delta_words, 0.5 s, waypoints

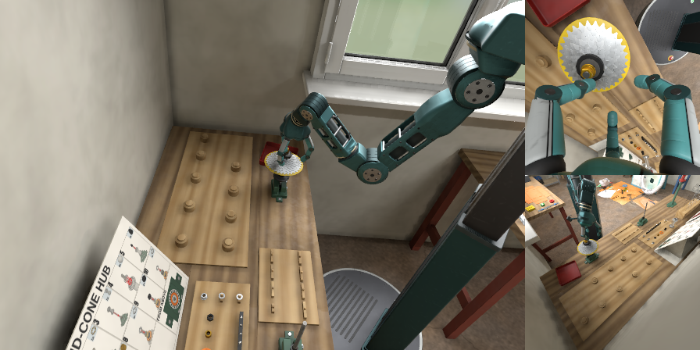R 169 701 907, 0 100 0, 38 0 -92, 69, tips 0 -37 151, 39 23 152, -40 23 152. Base. Camera 914, 7 66 75, 99 -11 0

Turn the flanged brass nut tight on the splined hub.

R left 1 away 5 tipaway 0 open 11t500483502i500500500m501500500 B500500499
